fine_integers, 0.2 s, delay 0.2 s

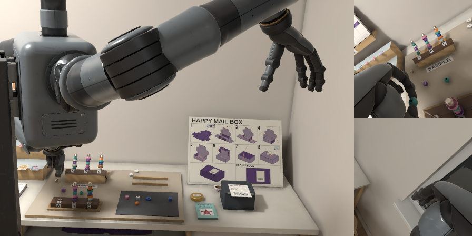R 499 -344 607, 0 0 -100, 100 0 0, 96, tips 17 -13 122, 29 106 123, 6 107 125, -18 107 121. L 100 364 138, 1 -1 -100, -13 -99 1, 3, tips 16 -32 107, 25 -57 109, 6 -45 63, -14 -43 56. Base. Camera -92 -1062 782, 40 87 -28, 91 -40 5
49910,-34379,60687,-22206,-22220,27,9600,1683,-1272,12193,2906,10597,12349,560,10700,12461,-1797,10679,12108,9992,36406,13791,31280,-2031,186,264,1650,-3173,10700,2485,-5698,10886,560,-4476,6329,-1354,-4266,5643,0,0,0

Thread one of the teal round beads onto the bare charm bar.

49778,-34602,60673,-22205,-22209,4,9600,1682,-1267,12195,2905,10594,12350,560,10697,12462,-1797,10677,12109,9495,36407,12718,31285,-1825,126,0,1827,-3672,10496,2441,-5191,10602,560,-4485,6332,-1344,-4270,5635,5,3,3
